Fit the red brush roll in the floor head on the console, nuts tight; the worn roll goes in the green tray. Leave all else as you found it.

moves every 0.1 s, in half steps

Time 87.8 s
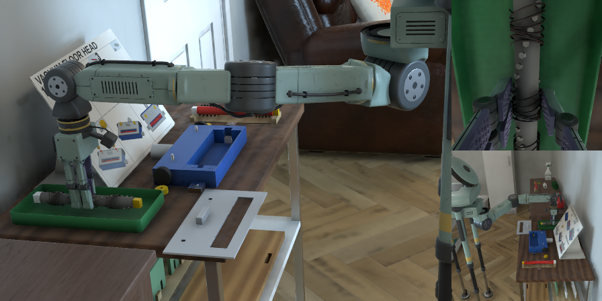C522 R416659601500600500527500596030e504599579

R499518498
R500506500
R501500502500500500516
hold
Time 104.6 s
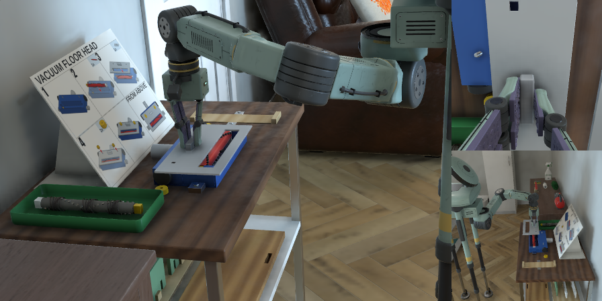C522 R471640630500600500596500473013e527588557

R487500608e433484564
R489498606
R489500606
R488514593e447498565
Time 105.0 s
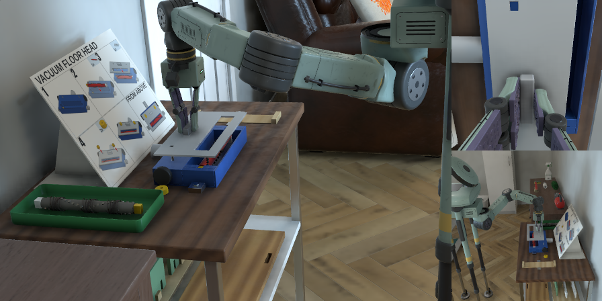C522 R468640650500600500596500473013e513586572

R491526575
R496530542
R498526513
R500516500
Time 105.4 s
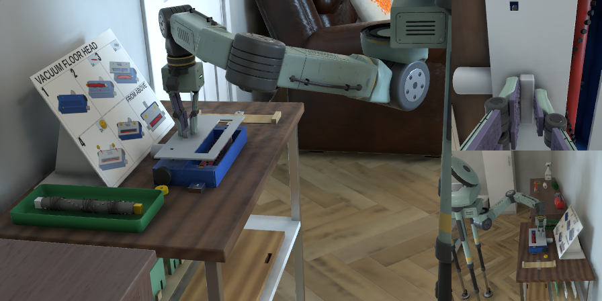C522 R467646661500600500596500473013e507588579

hold
hold
hold
R500500500
R500504500
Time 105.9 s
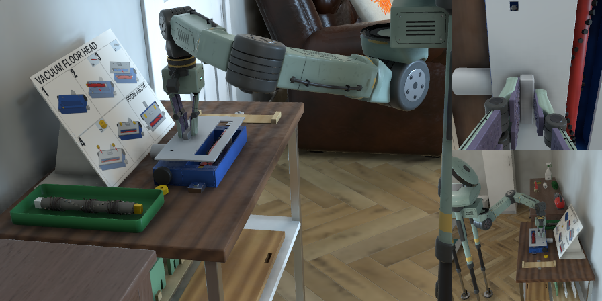C522 R467647661500600500596500473013e507588579

R500508500
R500510500
R500510500
R500510500
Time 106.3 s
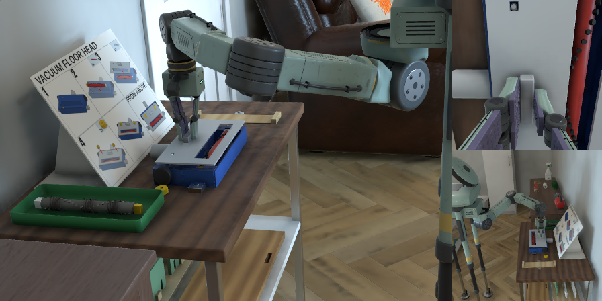C522 R467650661500600500596500473013e506590579

R500510500
R500510500
R500508500
R500508500e500498500
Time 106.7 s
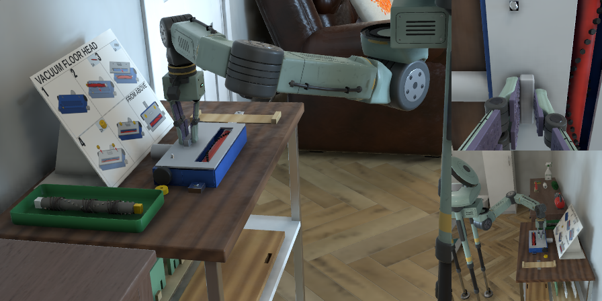C522 R467652661500600500596500473013e506591579

R500508500e501494502
Re500498500
hold
hold
hold
R500500500
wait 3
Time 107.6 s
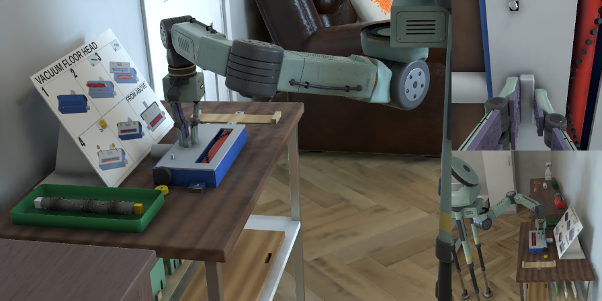C522 R467652661500600500596500473013e506590579

R500500500500500500522
hold
hold
hold
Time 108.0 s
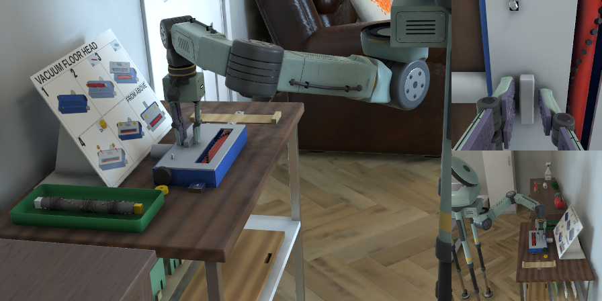C522 R467652661500600500596500473025e506590579

hold
hold
R500490500
R501468502500498500500
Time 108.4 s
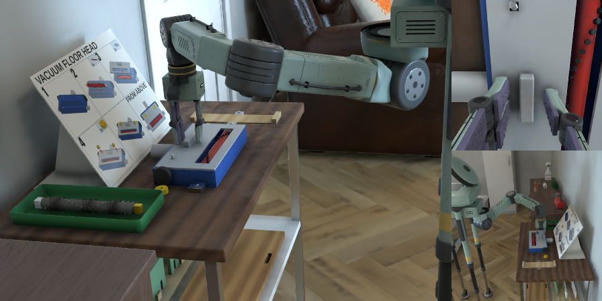C522 R467652661500600500596500473036e506590579

R504454518500484500510
R509460550500454500500e482482540
R513472578500426500500e469488562
R513488591500416500500e465492574
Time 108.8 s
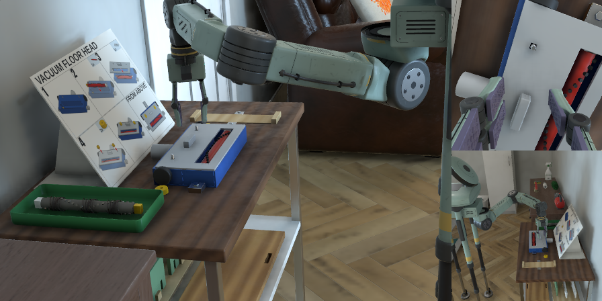C522 R469643673500600500599500512046e503586587

R514496593500412500500e463504577
R514500595500410500500
R515500597500410500500e474500581
R516500598500408500500e477506585
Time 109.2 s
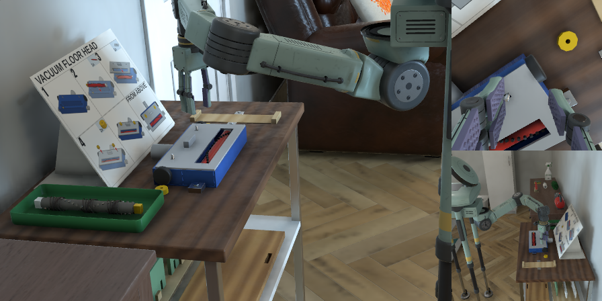C522 R472643693500600499570500571046e496586604

R516504592500408500500
R514512582501412502500
R511520566503418501500
R504530537503438501500
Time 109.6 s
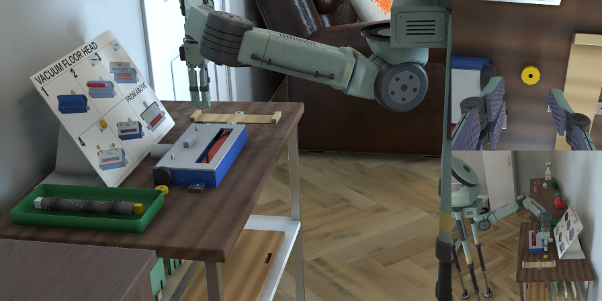C522 R475646709500600500516500599046e493586620

R500530513501458502500e490526508
R501516502501480502500e491526499
Re497512497
hold
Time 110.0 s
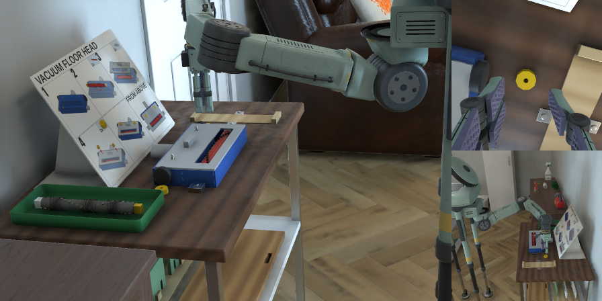C522 R475649710500600500503500600046e492590621

hold
R497518499500498500500
R497538499500496500500
R497552499
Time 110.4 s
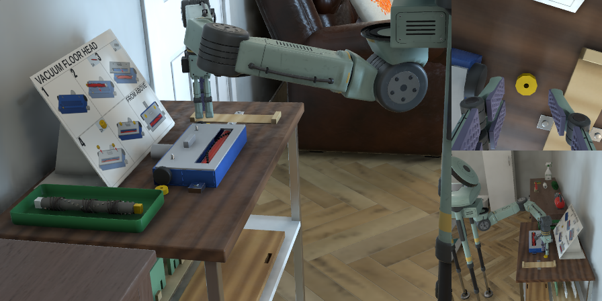C522 R475654710499600500501500600046e492592621

R500554500e494522500
R500544500e496516499
R500528500e497510499
R500516500
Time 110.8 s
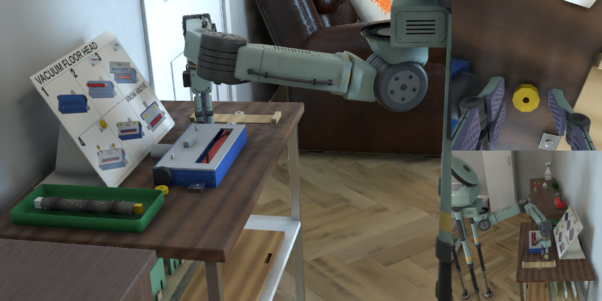C522 R475663710500600500501500600046e490596621

hold
hold
R500498500500500500460
R500500500500500500460
R500500500500500500460
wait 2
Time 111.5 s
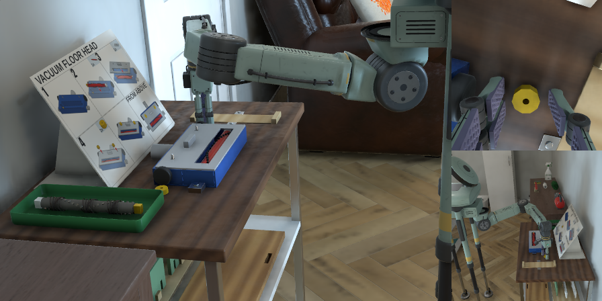C522 R475663710500600500501500600046e490596621

hold
R500500500500500500460
hold
hold
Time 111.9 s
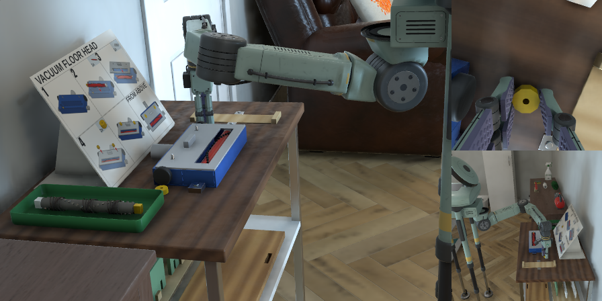C522 R475663710500600500501500600026e490596621

hold
hold
hold
hold
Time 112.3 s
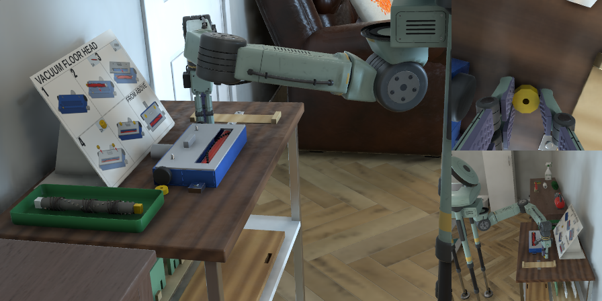C522 R475663710500600500501500600025e490596621

hold
R500478500500486500500
R500454500500470500500
R500428500500456500500
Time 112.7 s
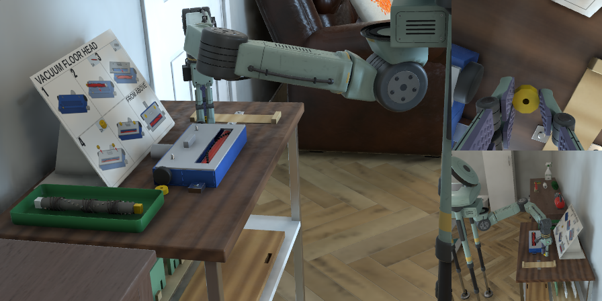C522 R475656710500600500486500599025e491594621

R498418494500446500500e516450497
R494426472499436498500
R492446448499432498500e511482454
R488472424500434500500e510498431
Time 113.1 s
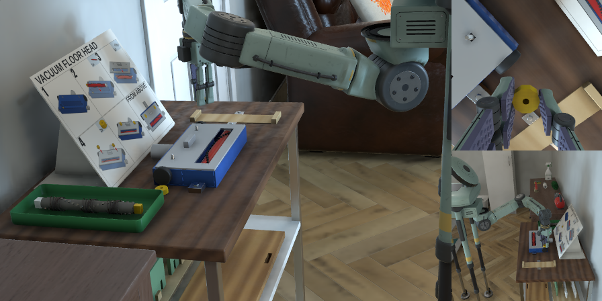C522 R473642702500600500442500582025e494586616

R485492410500436500500e516496418
R485506410499442498500e523490420
R486514418499448498500
R490526446500466500500
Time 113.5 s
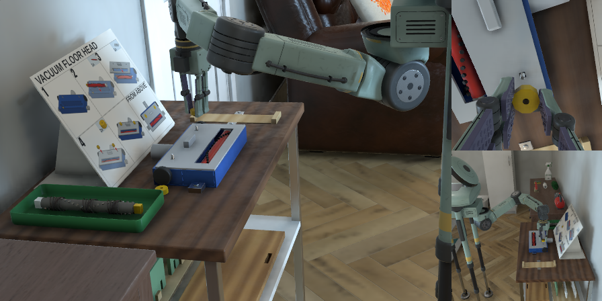C522 R470644684500600500414500552025e498585599

R496530476500484500500
R500522494
R500508500
hold
hold
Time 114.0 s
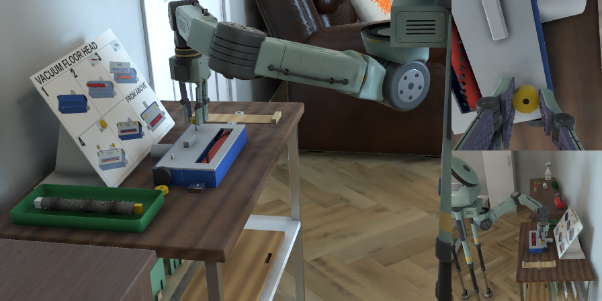C522 R470648682500600500412500548025e499586596

R500502500
R500506500
R500510500
R500510500
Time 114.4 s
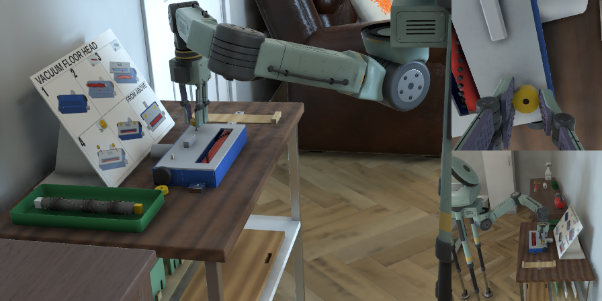C522 R470649682500600500412500548025e498587596

R500508500
R500508500
R500510500
R500510500
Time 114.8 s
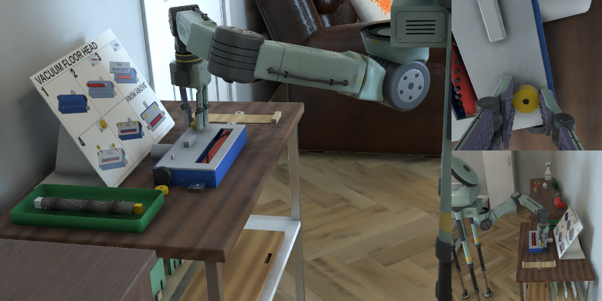C522 R470651682500600500412500548025e498588596

R500506500
R500504500
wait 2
R500504500500548500500e497510499
R500504500500594500500
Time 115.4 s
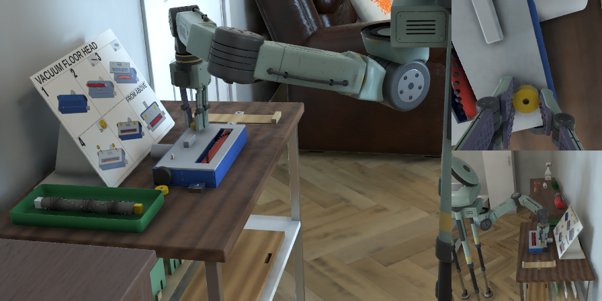C522 R470651682500600500420500560025e498589596

R500504500500610500500e491528499
R500504500500614500500
R500502500500614500500e494524500
R500502500500612500500
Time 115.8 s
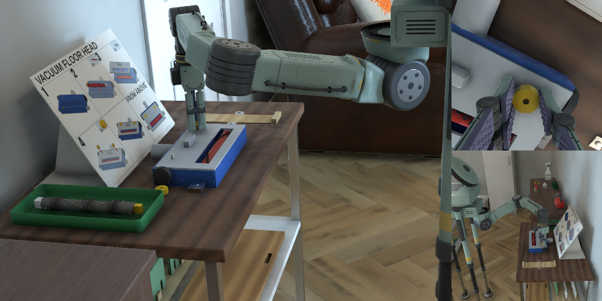C522 R470651682500600500490500600025e496595596

R500502500500612500500e494520502
R500502500500616500500
R500502500500614500500e496520499
R500502500500612500500
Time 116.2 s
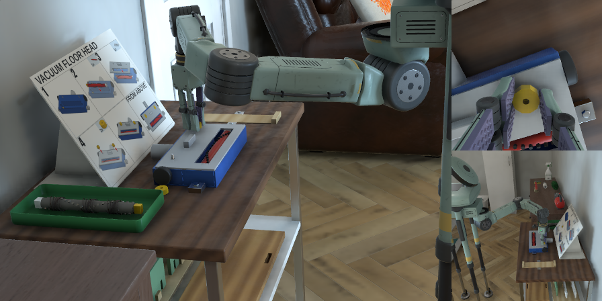C522 R470651682500600500567500574025e495599596

R500502500500614500500e496518501
R500502500500612500500
R500502500500614500500e496520501
R500502500500614500500
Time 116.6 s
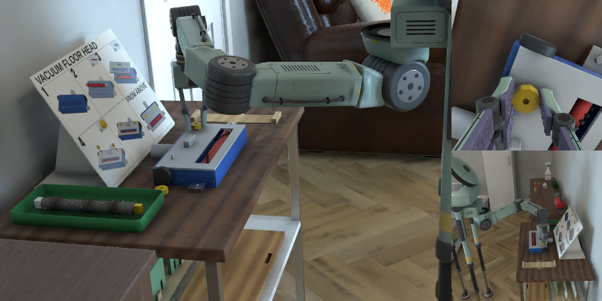C522 R470651682500600500600500500025e494604596

R500502500500612500500e497518499
R500502500500612500500
R500502500500612500500e498514501
R500502500500612500500e500502500
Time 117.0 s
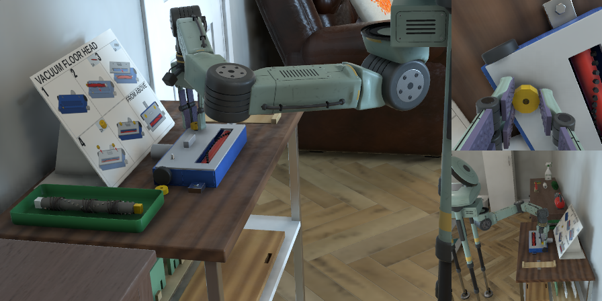C522 R470651682500600500567500426025e494607597

R500502500500614500500e503480501
R500502500500610500500e503484497
R500502500500614500500
R500502500500612500500e497514503
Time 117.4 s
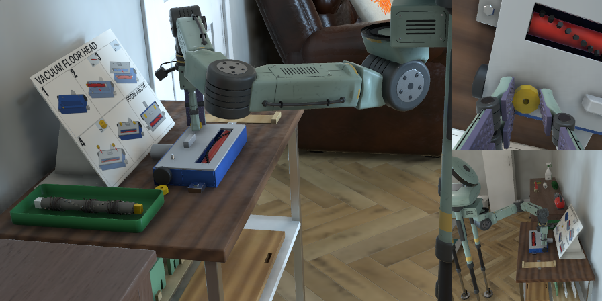C522 R470651682500600500489500401025e494606596

R500502500500612500500
R501502502500606500500e498510505
R501502502500566500500
R501502502500526500511
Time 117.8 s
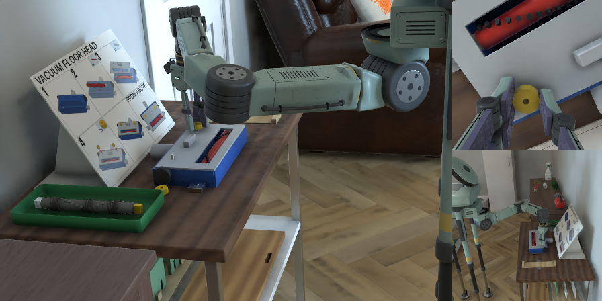C522 R470651682500600500430500429025e494608596

hold
R500502500
hold
R500500500500492500500
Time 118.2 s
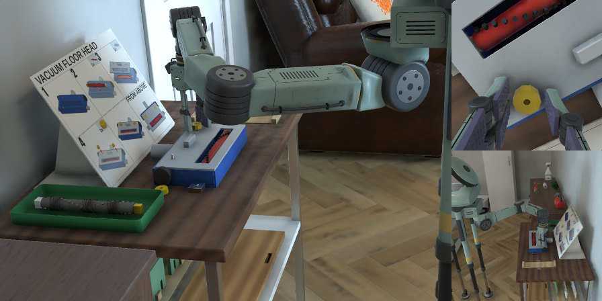C522 R470652682500600500426500432036e493608597

R500500500500452500500
R500500500500410500500e501488502
R500500500500390500500
R500500500500388500500e503482497
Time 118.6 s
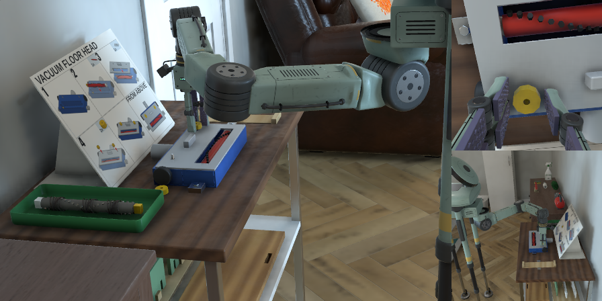C522 R470652682500600500472500404036e494607597

R500500500500388500500
R500498500500386500500e504482494
R502500499500388500500
R500500500500388500500e504482499
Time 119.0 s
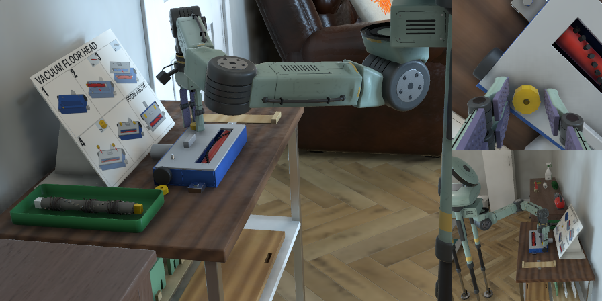C522 R470652682500600500553500415036e494603596

R500500500500386500500
R500498500500388500500e504476501
R500500500500386500500
R500500500500388500500e506476498
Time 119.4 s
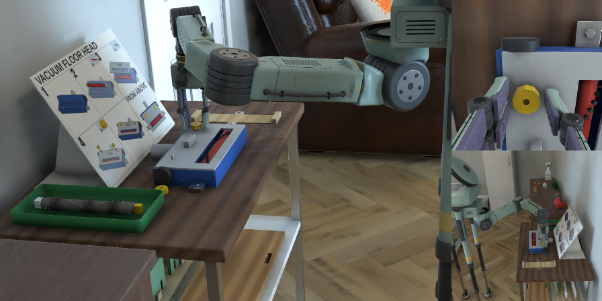C522 R470652682500600500599500484036e495599596

R501500502502390499500
R501498502500390500500e504480501
R500500500500386500500e506476500
R498500501500386500500
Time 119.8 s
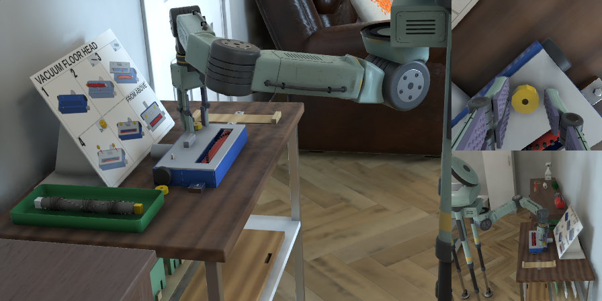C522 R470652683500600500578500562036e496594596

R498500501500390500500e507474502
R501498502500388500500
R500498500500388500500e509472501
R500500500500388500500e502494499
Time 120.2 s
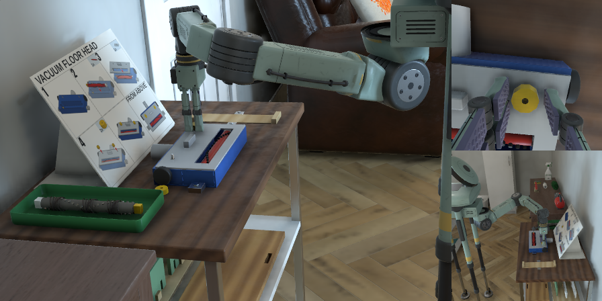C522 R470651683500600500507500600036e498588597

R497500499500388500500
R498500501500388500500
R499500498500388500500e499504498
R500500500501396502500
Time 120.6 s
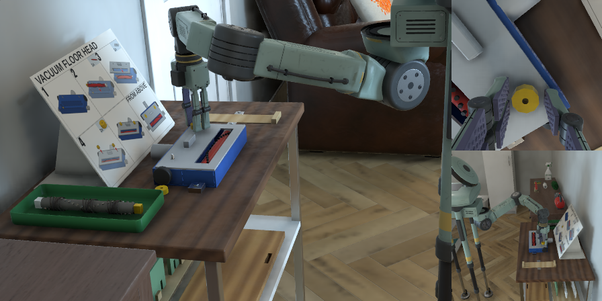C522 R470651683500600500430500572036e498588597

R499500498500434500500
hold
R500500500500496500500
R500502500500500500464
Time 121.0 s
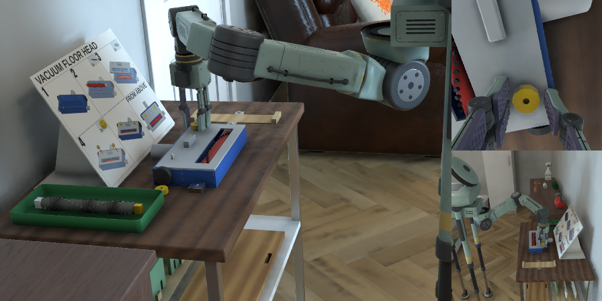C522 R470651682500600500412500548036e498588597

hold
R500500500
hold
hold
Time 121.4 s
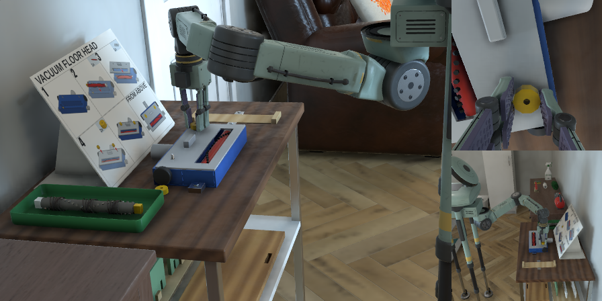C522 R470651682500600500413500549026e498588597

hold
hold
hold
hold
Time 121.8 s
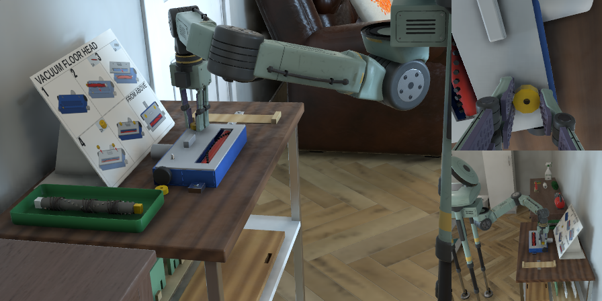C522 R470651682500600500413501549025e498588597

hold
R498500501501546502500
R498500501501594502500
R498500501500612500500e493526498
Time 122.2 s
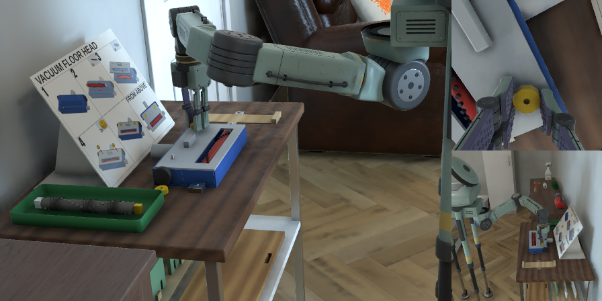C522 R470652682500600500434500575025e497591596

R500500500500612500500
R500500500500614500500
R500500500500610500500e495524498
R500500500500612500500
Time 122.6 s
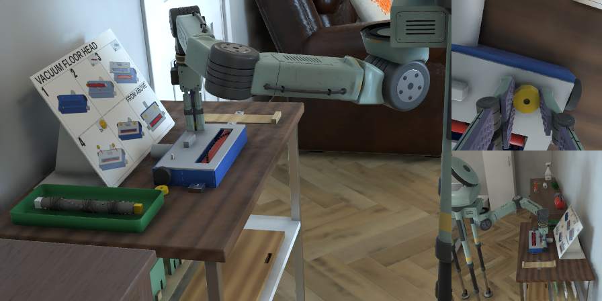C522 R470652682500600500511500599025e496596596

R498500501500612500500e496520499
R498500501500614500500
R498500501500612500500e496516501
R498500501500610500500
